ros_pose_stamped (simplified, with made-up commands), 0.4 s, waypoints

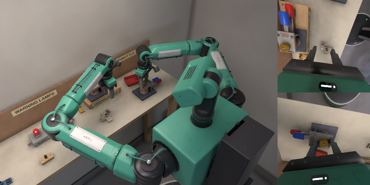R 564 -172 82, 0 0 -100, -32 95 0, 46. L 585 61 133, 0 -1 -100, -100 2 0, 50. Base. Camera -247 549 1041, 55 -46 -69, -66 -75 -2
right_pose: {position: {x: 0.5639, y: -0.1718, z: 0.0823}, orientation: {x: 0.162, y: -0.987, z: 0.000, w: 0.002}}
right_gripper: {position: 0.0459}
left_pose: {position: {x: 0.5846, y: 0.0605, z: 0.1329}, orientation: {x: 0.699, y: -0.716, z: 0.004, w: 0.003}}
left_gripper: {position: 0.0501}
base: {forward: 0.0000, left: 0.0000, turn_left: 0.000}

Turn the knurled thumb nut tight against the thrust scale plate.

right_pose: {position: {x: 0.5637, y: -0.1718, z: 0.0925}, orientation: {x: 0.166, y: -0.986, z: -0.001, w: 0.003}}
left_pose: {position: {x: 0.5845, y: 0.0606, z: 0.1331}, orientation: {x: 0.699, y: -0.715, z: 0.004, w: 0.003}}
